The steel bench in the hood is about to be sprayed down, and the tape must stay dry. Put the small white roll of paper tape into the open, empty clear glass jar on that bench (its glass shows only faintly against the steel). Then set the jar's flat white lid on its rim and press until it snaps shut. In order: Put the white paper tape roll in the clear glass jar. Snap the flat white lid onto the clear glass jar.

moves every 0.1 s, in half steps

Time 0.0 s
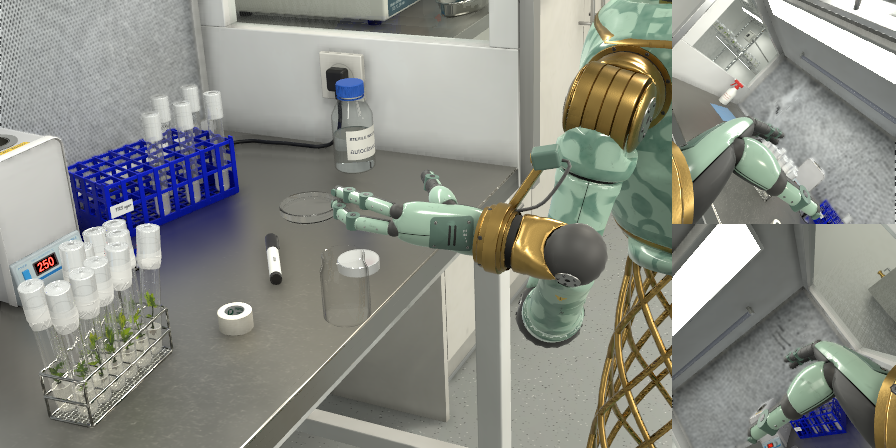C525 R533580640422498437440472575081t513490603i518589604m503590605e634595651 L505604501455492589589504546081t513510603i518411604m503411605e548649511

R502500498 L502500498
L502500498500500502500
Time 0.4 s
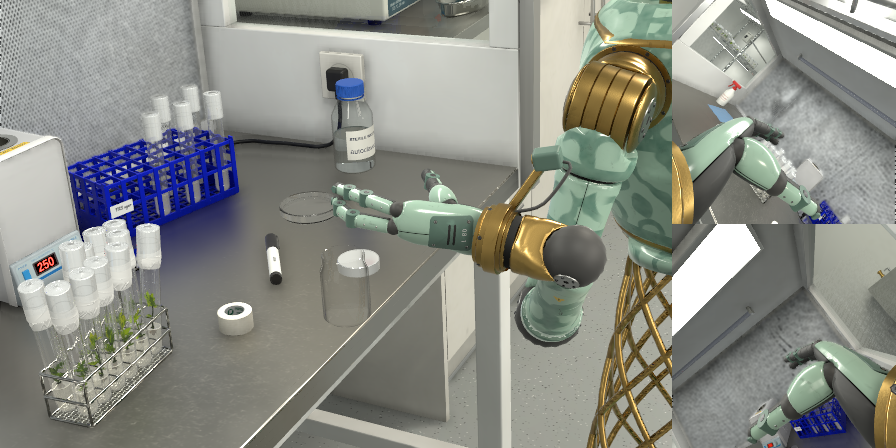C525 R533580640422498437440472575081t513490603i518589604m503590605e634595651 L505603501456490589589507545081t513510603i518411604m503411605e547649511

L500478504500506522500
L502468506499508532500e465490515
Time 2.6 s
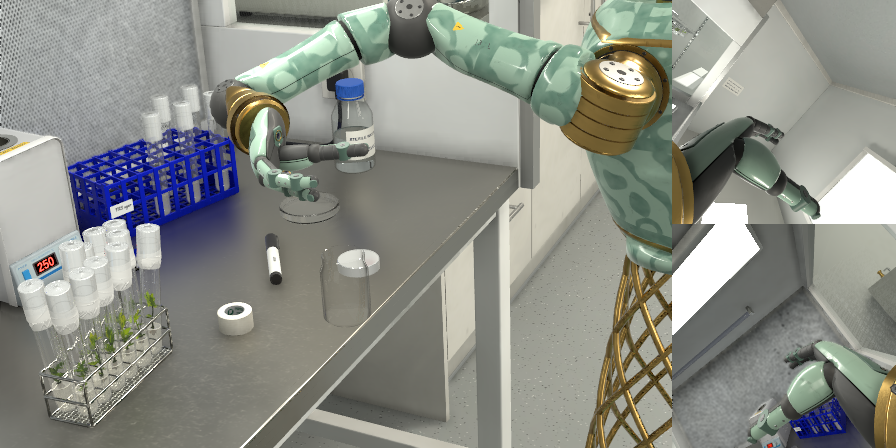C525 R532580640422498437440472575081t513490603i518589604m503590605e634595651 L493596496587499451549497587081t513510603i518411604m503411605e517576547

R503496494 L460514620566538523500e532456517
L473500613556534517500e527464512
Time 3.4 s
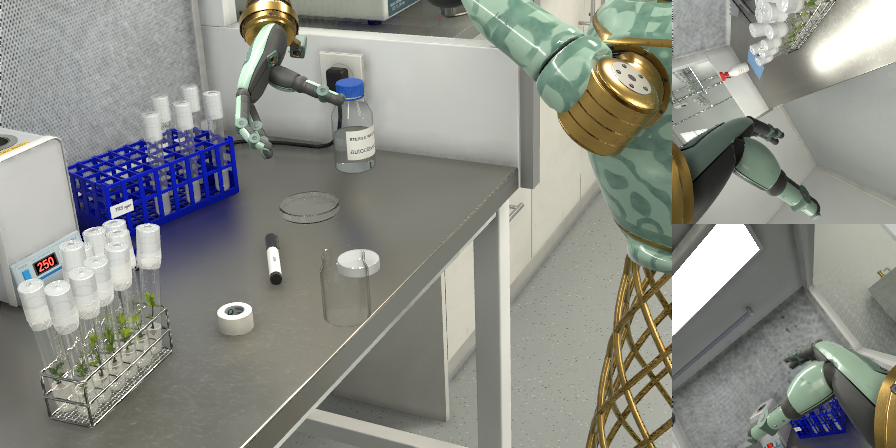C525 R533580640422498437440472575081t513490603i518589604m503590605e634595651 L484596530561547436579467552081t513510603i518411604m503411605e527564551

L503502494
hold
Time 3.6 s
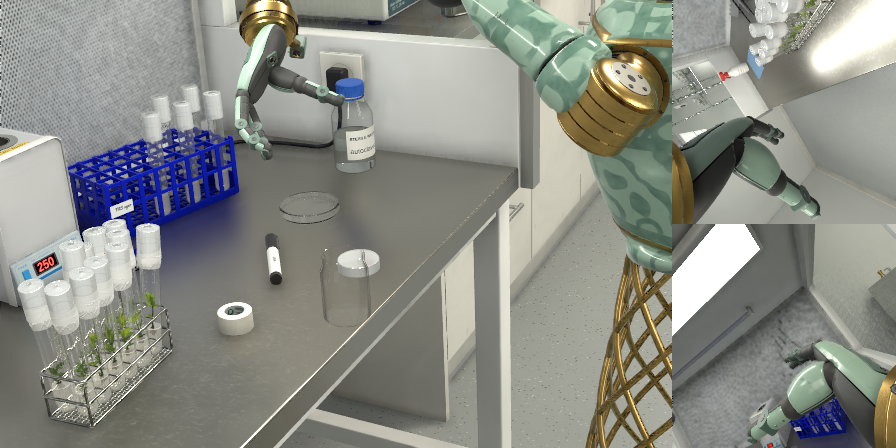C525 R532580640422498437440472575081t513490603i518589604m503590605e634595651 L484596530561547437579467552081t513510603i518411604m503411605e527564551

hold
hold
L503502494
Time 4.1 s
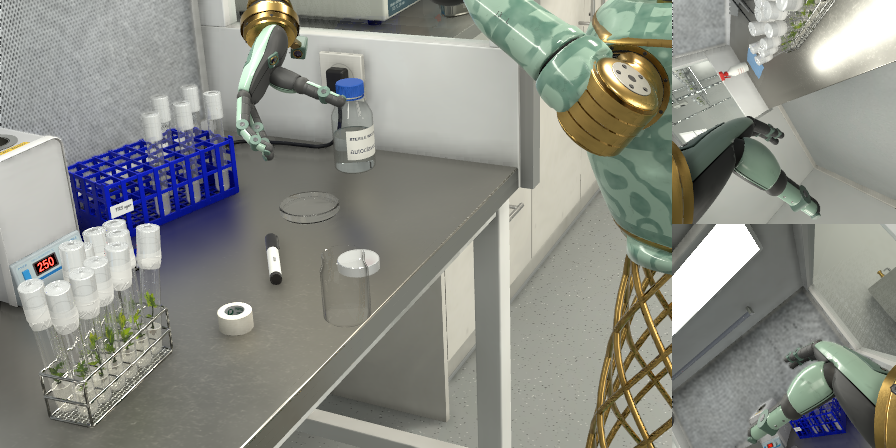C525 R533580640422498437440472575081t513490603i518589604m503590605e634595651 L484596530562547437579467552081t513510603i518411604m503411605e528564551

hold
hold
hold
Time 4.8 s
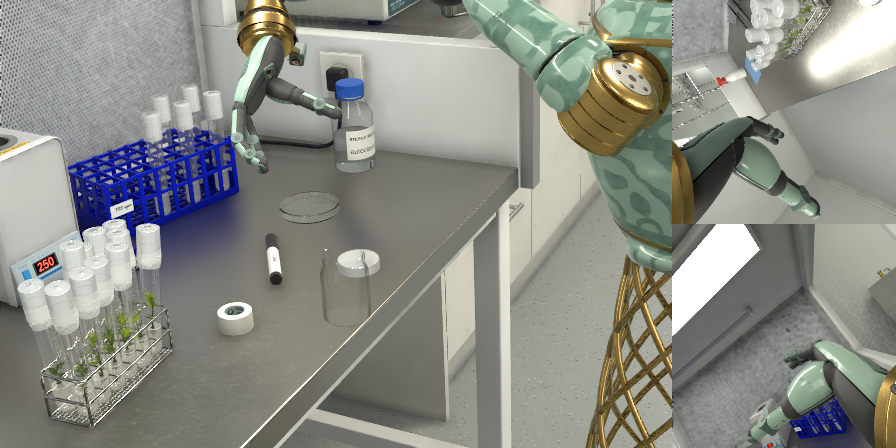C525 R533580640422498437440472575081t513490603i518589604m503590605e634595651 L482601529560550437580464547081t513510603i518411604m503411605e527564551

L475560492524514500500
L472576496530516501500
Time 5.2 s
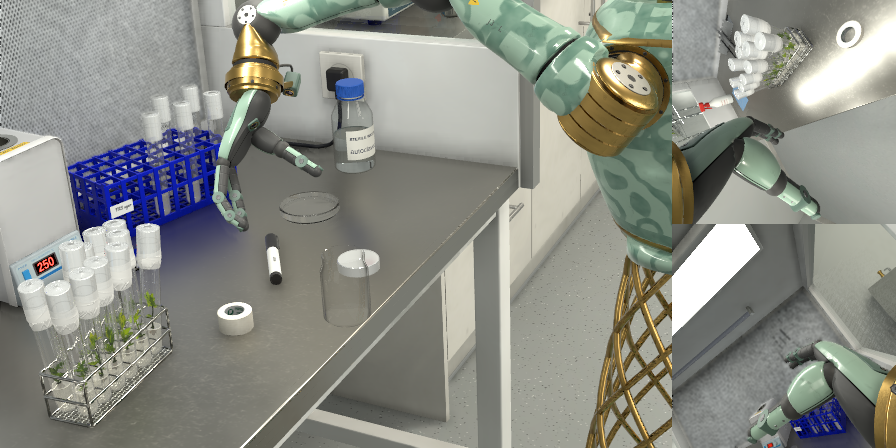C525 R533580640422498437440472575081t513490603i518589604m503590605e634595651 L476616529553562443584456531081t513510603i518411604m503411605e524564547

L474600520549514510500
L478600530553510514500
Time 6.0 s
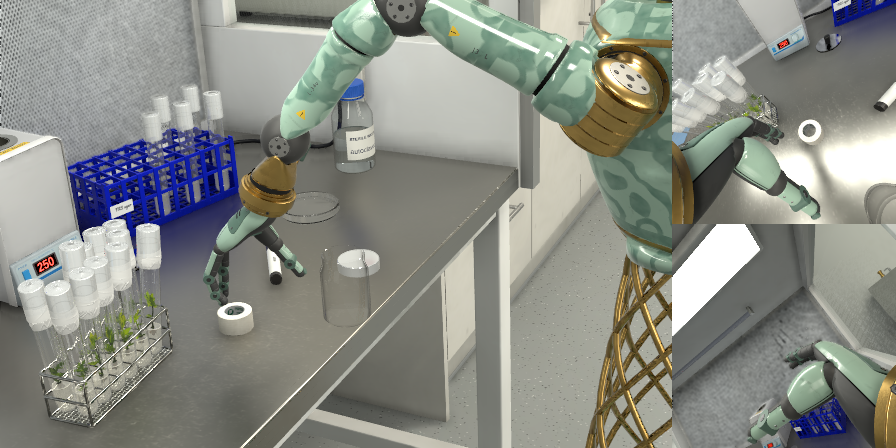C525 R533580640422498437440472575081t513490603i518589604m503590605e634595651 L466654551522596515597478500081t513510603i518411604m503410605e515566533

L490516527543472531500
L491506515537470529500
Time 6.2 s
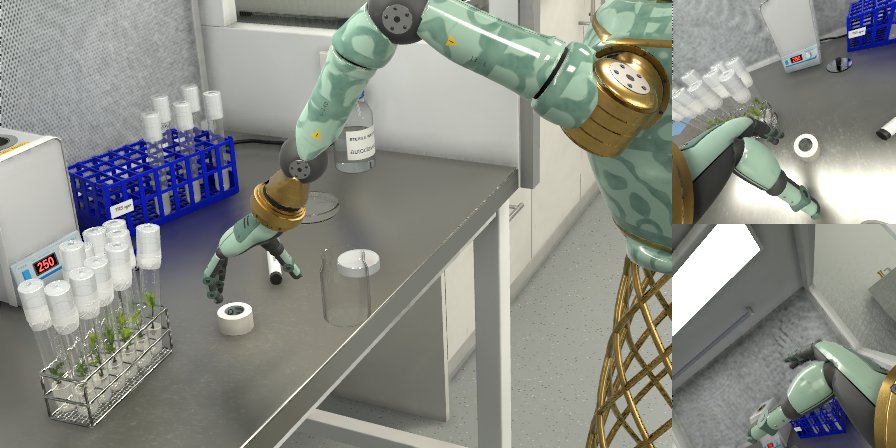C525 R533580640422498437440472575081t513490603i518589604m503590605e634596651 L464655555509595531599488509081t513510603i518411604m503410605e514567529

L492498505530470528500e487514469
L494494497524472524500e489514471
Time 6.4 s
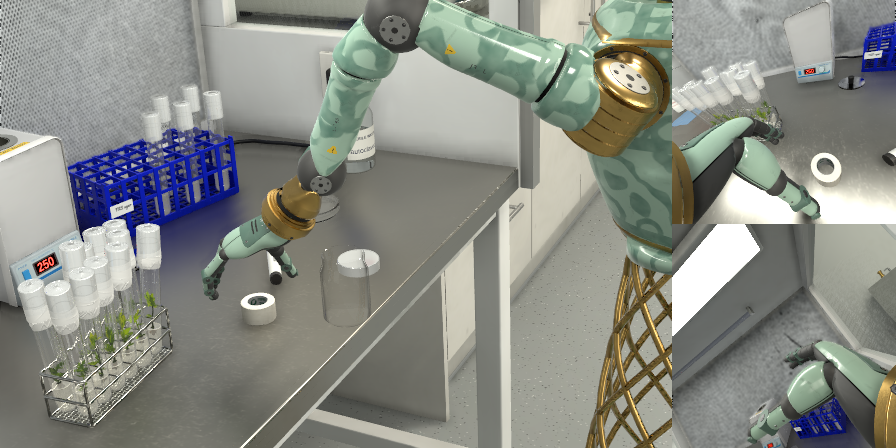C525 R533580640422498437440472575081t513490603i518589604m503590605e634596651 L463654555495591541598496519081t513510603i518411604m503410605e513568525

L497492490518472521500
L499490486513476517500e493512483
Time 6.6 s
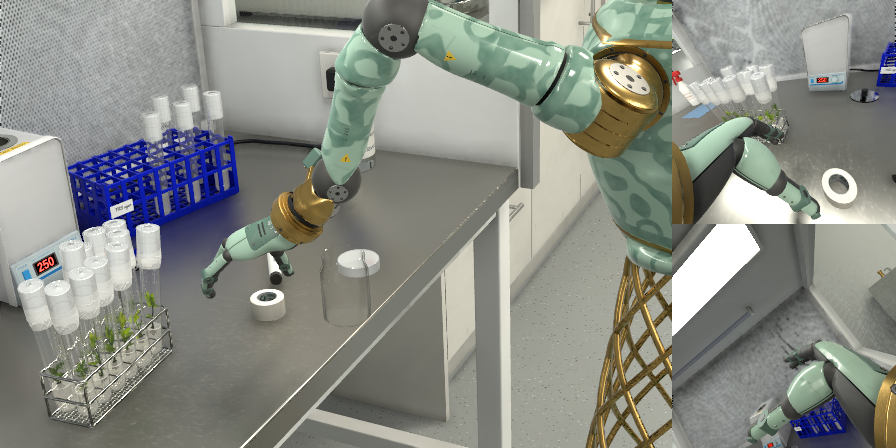C525 R533580640422498437440472575081t513490603i518589604m503590605e634596651 L462653555484588546596502529081t513510603i518411604m503410605e512569523

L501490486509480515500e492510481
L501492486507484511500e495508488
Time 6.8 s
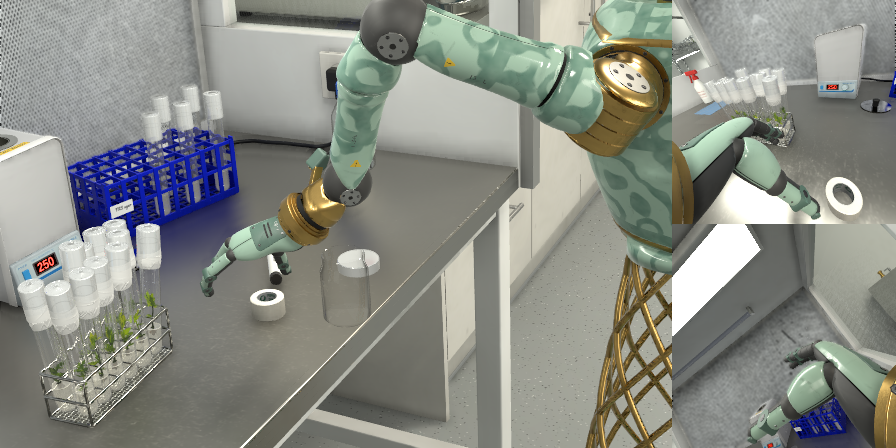C525 R533580640422498437440472575081t513490603i518589604m503590605e634595651 L462652553477585547593506536081t513510603i518411604m503410605e511570520

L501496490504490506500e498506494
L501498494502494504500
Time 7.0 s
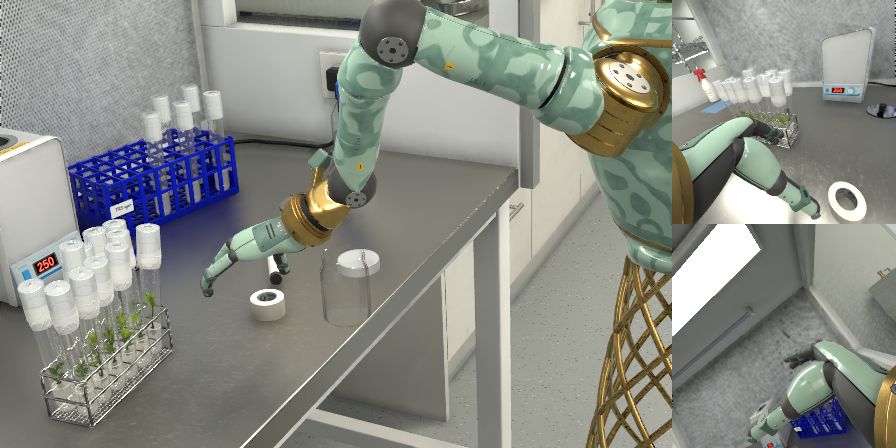C525 R533580640422498437440472575081t513490603i518589604m503590605e634595651 L462652552474584548592507539081t513510603i518411604m503410605e511570519

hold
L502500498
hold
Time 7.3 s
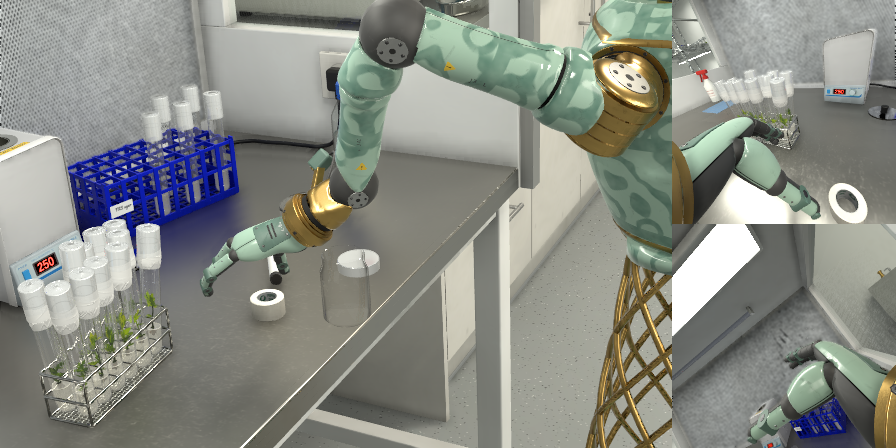C525 R533580640422498437440472575081t513490603i518589604m503590605e634595651 L462652552473584547591507540081t513510603i518411604m503410605e511570519

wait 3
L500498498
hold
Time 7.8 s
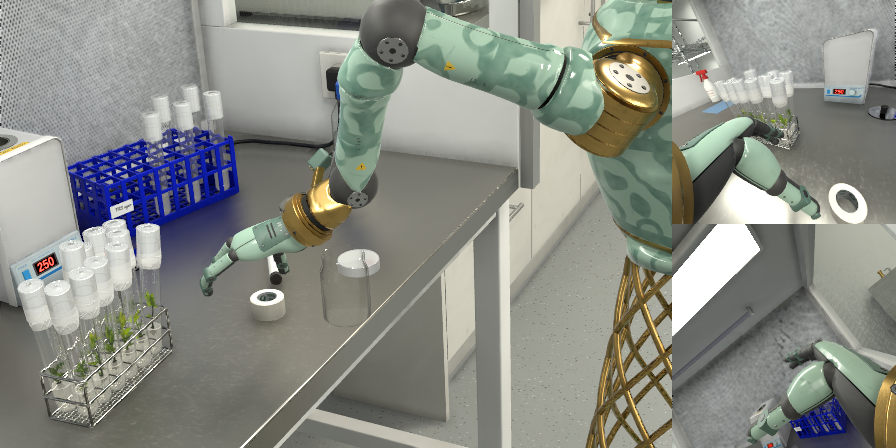C525 R533580640422498437440472575081t513490603i518589604m503590605e634596651 L462651552473584547591507540081t513510603i518411604m503410605e511570519

hold
L507506509500510500500t500499500i500501500m500502500
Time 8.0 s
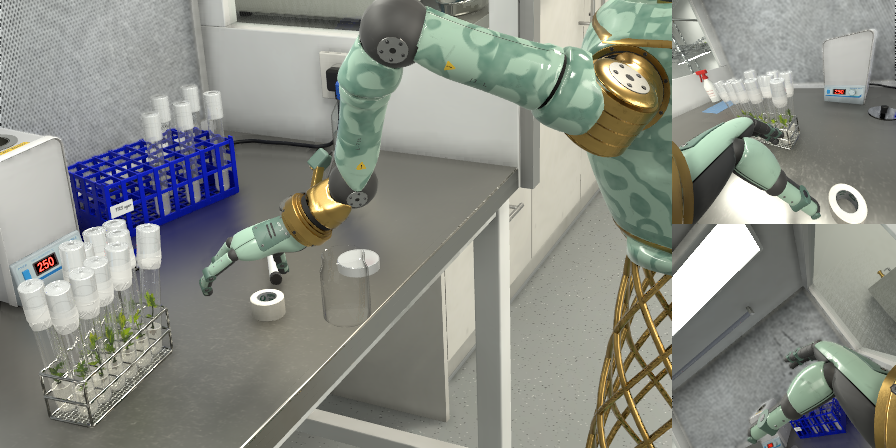C525 R533580640422498437440472575081t513490603i518589604m503590605e634595651 L462651552473584547591507540081t513510603i518411604m503410605e511570519

L512512521500522500500t500490501i500510501m500510500
L512518521500530500500t500489501i500513501m500512500
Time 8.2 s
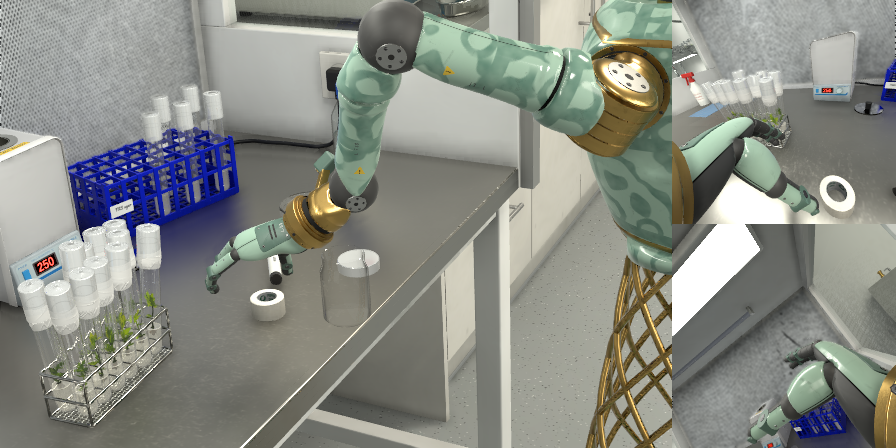C525 R533580640422498437440472575081t513490603i518589604m503590605e634595651 L463653556478584550595507529076t513505604i518417605m503416605e511572519

L510522519502534500500t500493501i500508501m500512500
L507526517502536500500t500495500i500505500m500505500
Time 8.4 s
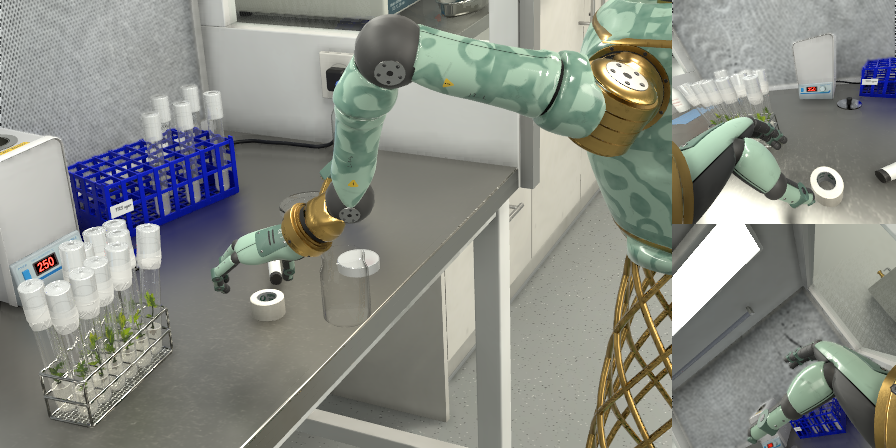C525 R533580640422498437440472575081t513490603i518589604m503590605e634595651 L464656558485584553598507516065t513501605i518422606m503423605e509574516

L506526518500536500500t500498500i500501500m500499500
L504532522500532500500t500490500i500506500m500501500
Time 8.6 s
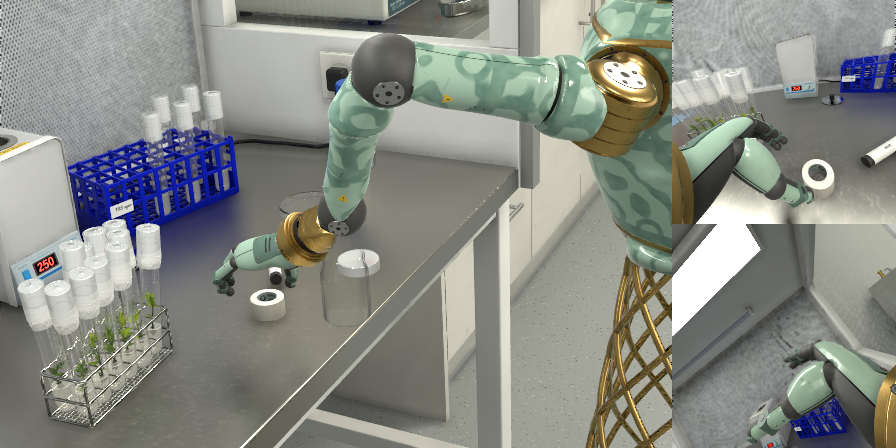C525 R533580640422498437440472575081t513490603i518589604m503590605e634595651 L465658560491584554600507506063t513499605i518424606m503423605e508578513

L504536526500524500500t500497500i500501500m500502500
L504536526500514500500t500492500i500505500m500504500
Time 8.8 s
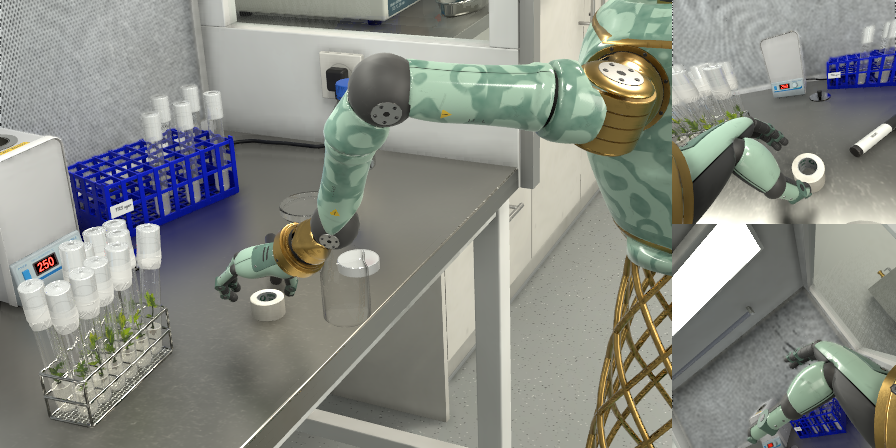C525 R532580640422498437440472575081t513490603i518589604m503590605e634595651 L465662563496584554600507496057t513494605i518426606m503424605e507583513

L504534526t500502500i500499500m500502500
L504526520
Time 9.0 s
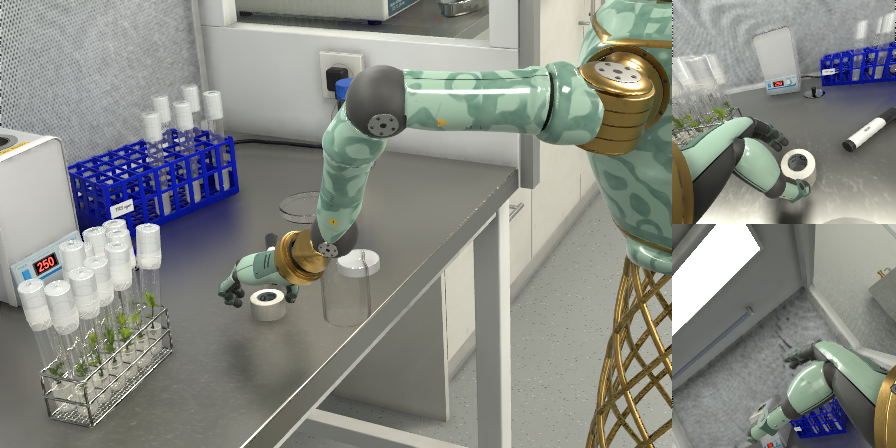C525 R532580640422498437440472575081t513490603i518589604m503590605e634595651 L465667567497584554600507494054t513493605i518427606m504426605e507587516

L503516512
L502508504
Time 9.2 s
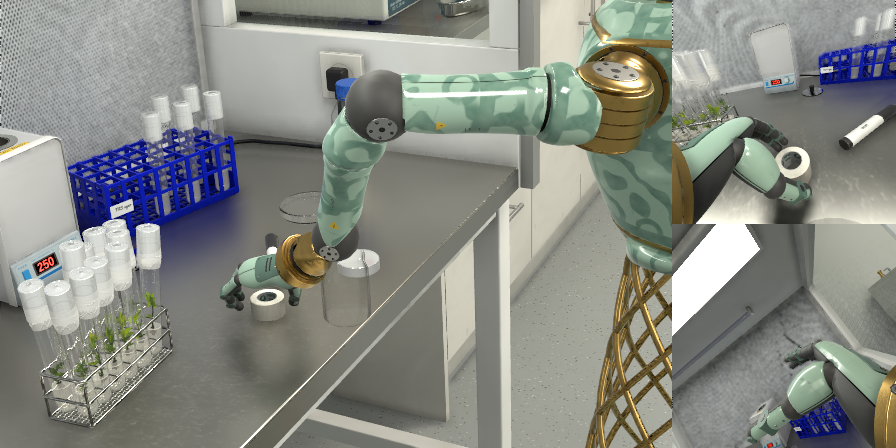C525 R533580640422498437440472575081t513490603i518589604m503590605e634596651 L466669568497584554600507494057t513496605i518426606m504426605e506589517

L502502500
hold
hold
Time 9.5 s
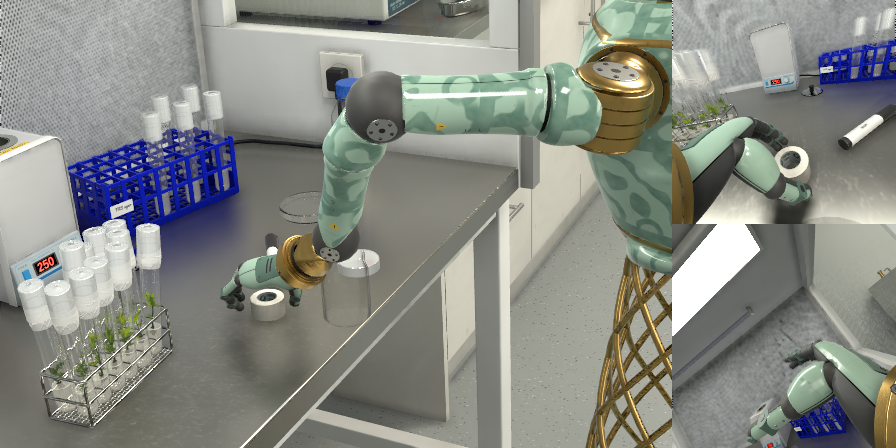C525 R533580640422498437440472575081t513490603i518589604m503590605e634596651 L466669568497584554600507494058t513496605i518426606m504426605e506589518

Lt500497500i500503500m500504500
Lt500489500i500510500m500512500
Li500511500m500512500
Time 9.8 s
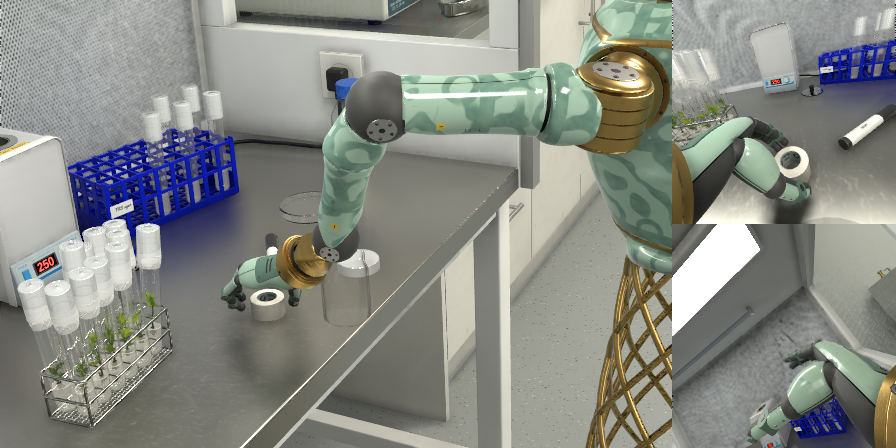C525 R533580640422498437440472575081t513490603i518589604m503590605e634596651 L466669568497584554600507494051t513493605i518429606m504430605e506589518

Lt500489500i500511500m500511500
Lt500499500i500505500m500502500
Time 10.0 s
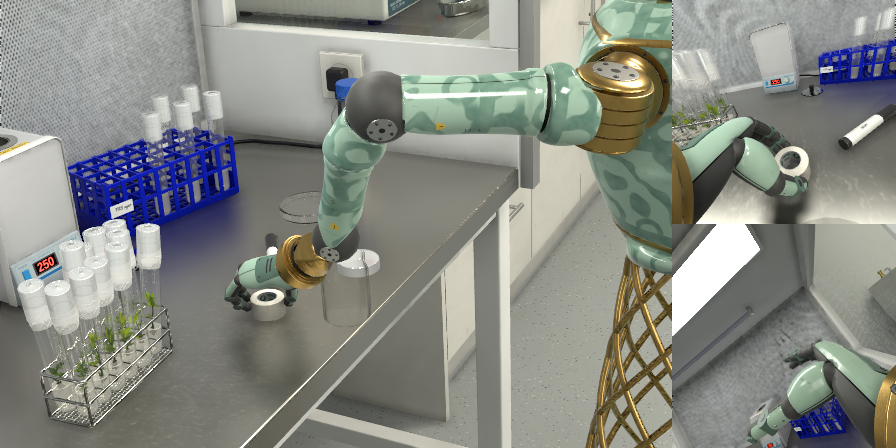C525 R533580640422498437440472575081t513490603i518589604m503590605e634596651 L466669568497584554600507494040t513488605i518435606m503436606e506589518

Lt500498499i500502499
Lt500492499i500504499m500502499
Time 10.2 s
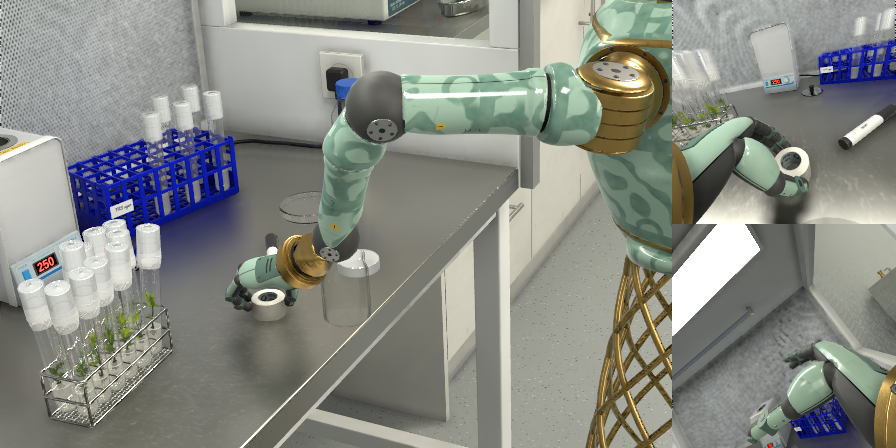C525 R533580640422498437440472575081t513490603i518589604m503590605e634596651 L466669568497584554600507494040t513489605i518436606m503436606e506589518

Lt501486498i500507499m500504499
L502496498t501490499i500505499m500502499
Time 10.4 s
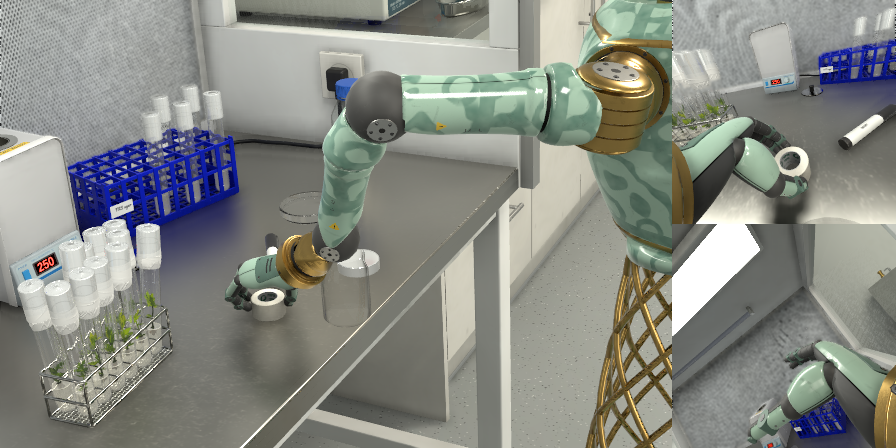C525 R533580640422498437440472575081t513490603i518589604m503590605e634596651 L466669568497584554600507494039t513488604i518436605m503437605e506589518

L496476494t501490499i500507499m500505499
L489452493t500490499
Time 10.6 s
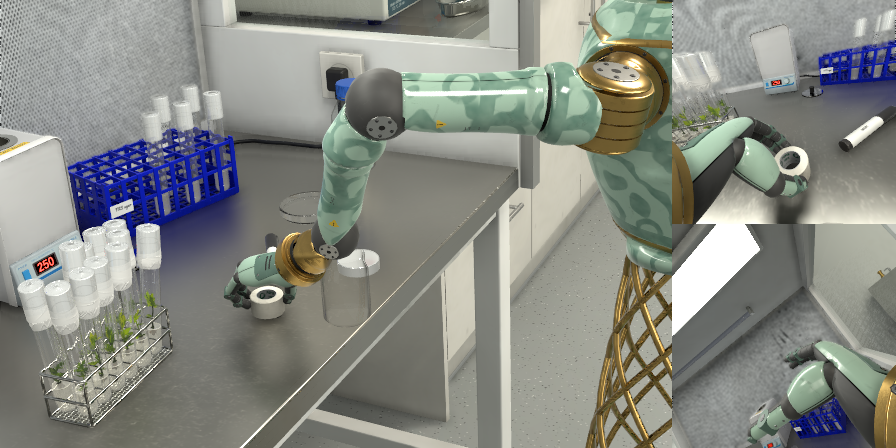C525 R532580640422498437440472575081t513490603i518589604m503590605e634596651 L465666568497584554600507494038t513487604i518436605m503437605e506587517

L489432491500502500500
L493416491500506500500m500504499
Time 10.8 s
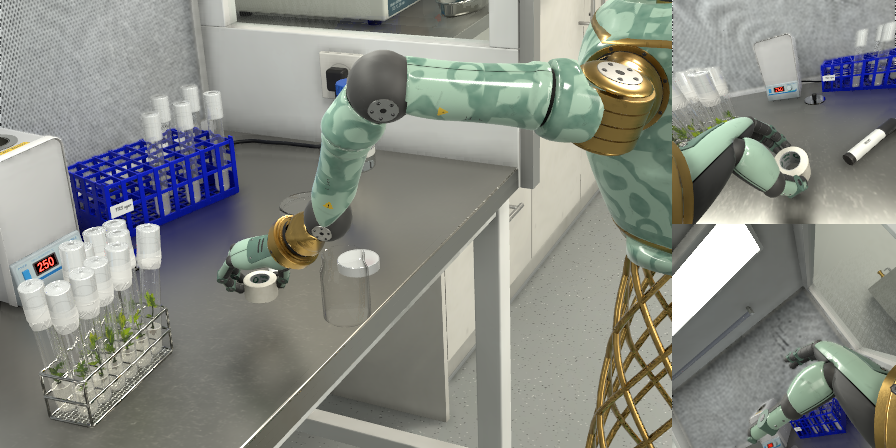C525 R532580640422498437440472575081t513490603i518589604m503590605e634596651 L464659567497584554600507493038t513487605i518437605m503437605e508581515

L509410493502510500500
L532412495502512500500
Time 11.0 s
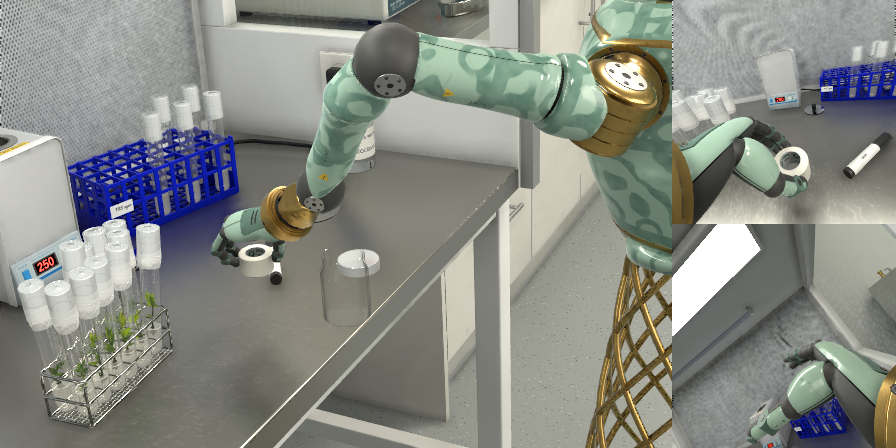C525 R532580640422498437440472575081t513490603i518589604m503590605e634596651 L464649566500584555599507490038t513488605i518437605m503437605e510574512

L560432495500514500500t501487498i499507499
L582456491500514498500t501486498i499508499m500505499
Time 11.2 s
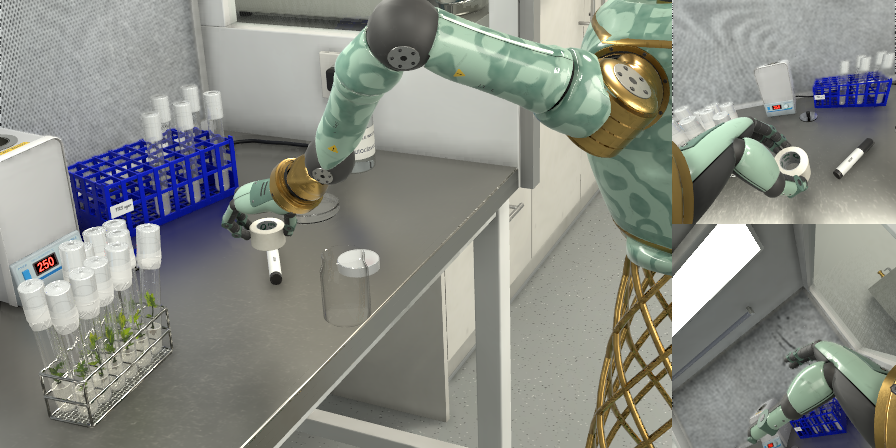C525 R533580640422498437440472575081t513490603i518589604m503590605e634596651 L470641566502584555599507485038t513487605i518437605m503437605e514566509

L587482487500512498500t501485498i499509499
L583502483500510500500
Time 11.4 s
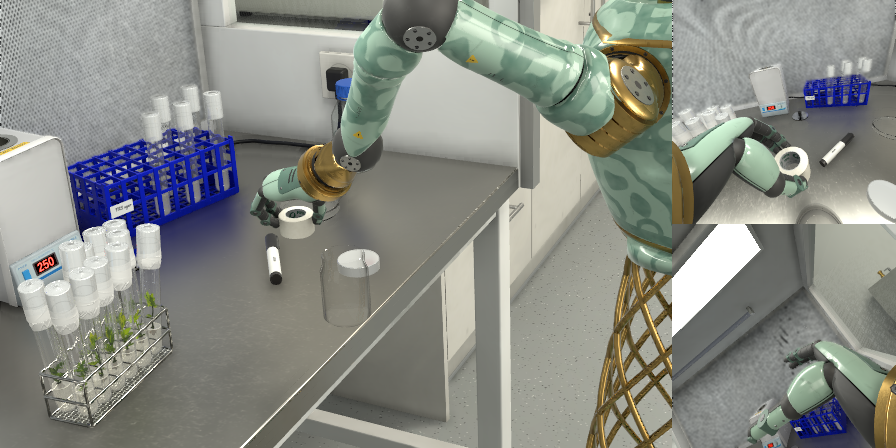C525 R533580640422498437440472575081t513490603i518589604m503590605e634596651 L480638565505584555598507480037t513487605i518437605m503437605e517562506

L569512482500508500500
L551512482i500509498
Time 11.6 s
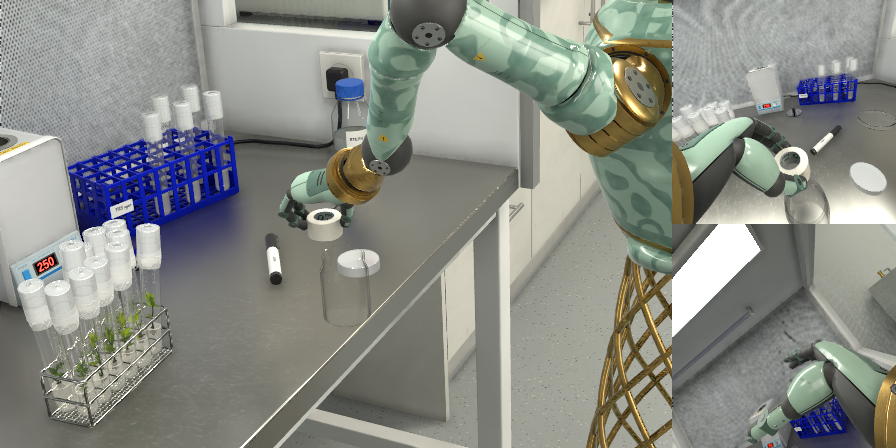C525 R533580640422498437440472575081t513490603i518589604m503590605e634595651 L488640563506584554597507478037t513487605i518437606m503437605e518562504

L527508488t501488498i500508498
L510504495t500490499i500506499m501504499
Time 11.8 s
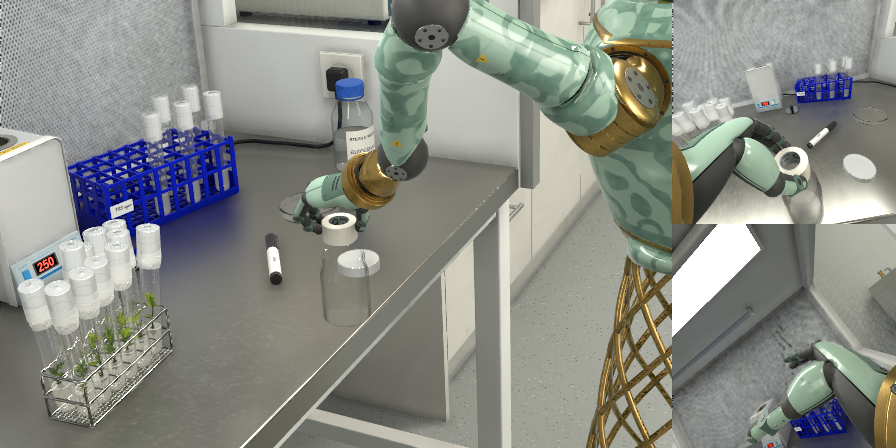C525 R533580640422498437440472575081t513490603i518589604m503590605e634595651 L491640562507584554597507477037t513487605i518437605m503437605e519562503

L504502500500502498500
L502500500
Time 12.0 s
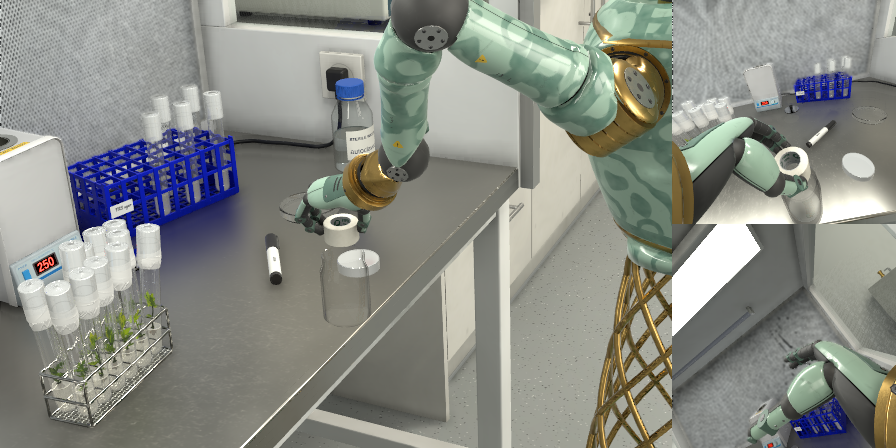C525 R532580640422498437440472575081t513490603i518589604m503590605e634595651 L491641562507584554597507477037t513487605i518437605m503437605e518562503

Lm500504499
hold
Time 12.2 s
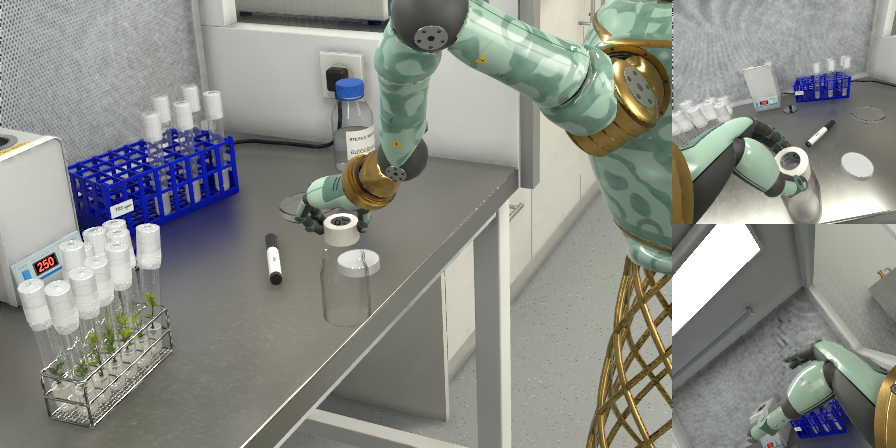C525 R532580640422498437440472575081t513490603i518589604m503590605e634595651 L491641562508584554597506476038t513487605i518437605m504437605e518562503

L500510498
L498522500
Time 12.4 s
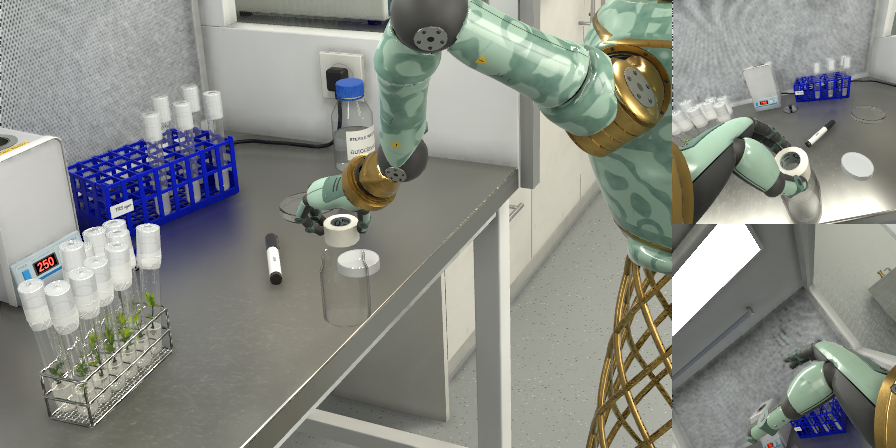C525 R533580640422498437440472575081t513490603i518589604m503590605e634595651 L491642562508584554597506476038t513487605i518437605m504437605e518563503

L498526502
L500524500
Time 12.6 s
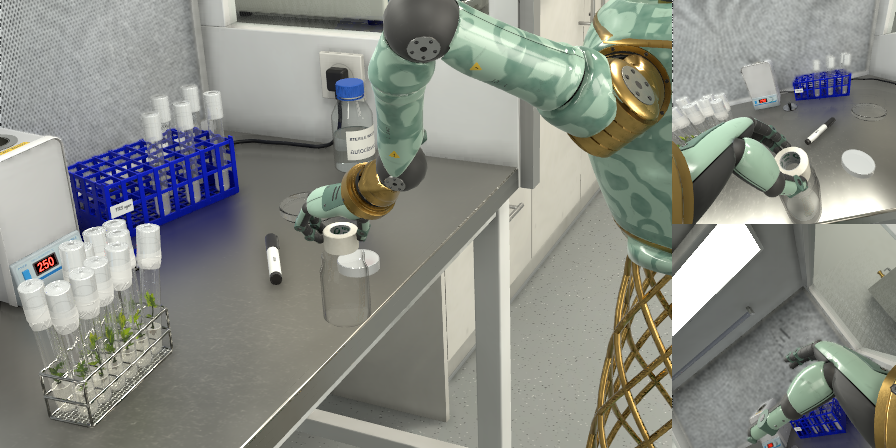C525 R533580640422498437440472575081t513490603i518589604m503590605e634595651 L491644562508584554597506476038t513487605i518437605m504437605e516565504

L500518498
L502514498
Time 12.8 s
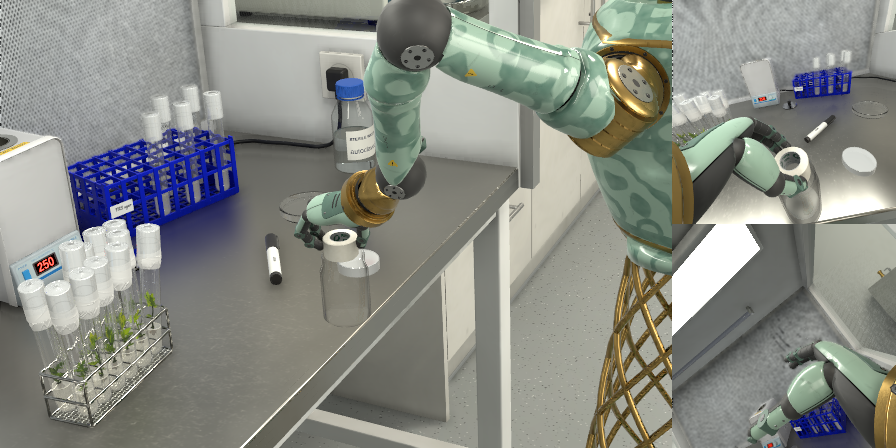C525 R532580640422498437440472575081t513490603i518589604m503590605e634595651 L491646563508584554597506476038t513487605i518437605m504437605e515567504

L502506498500500502500
hold
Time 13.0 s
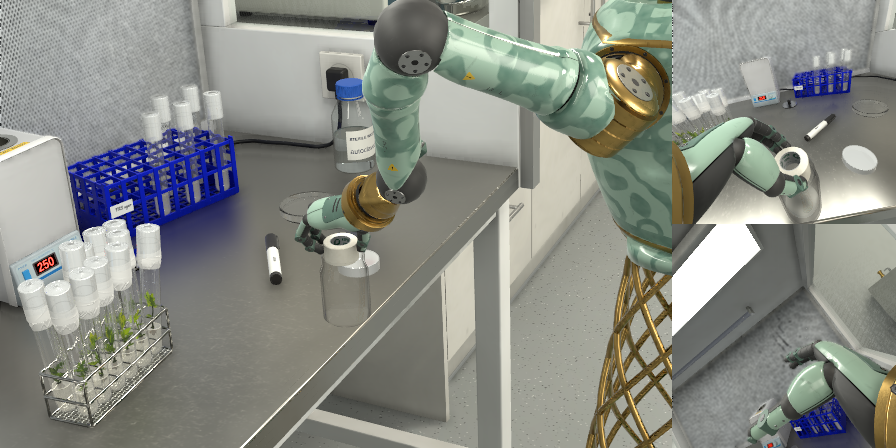C525 R532580640422498437440472575081t513490603i518589604m503590605e634595651 L491648563508584554597506476038t513487605i518437605m504437605e514568504

L502500498
hold
Lt501492499i500504499m500503499
